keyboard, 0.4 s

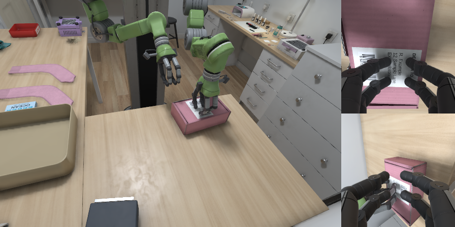R 40 414 590, 31 67 -68, -27 75 61, 16, tips 18 -21 146, 18 11 146, -18 11 146, -18 -21 147. L 172 481 513, 1 100 -3, 41 -3 -91, 22, tips 19 19 146, 18 -19 146, -18 -19 146, -18 19 146. Base. Camera 566, 6 71 70, 100 -8 0

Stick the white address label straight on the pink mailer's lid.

R> x1 L> a13 r2 w29
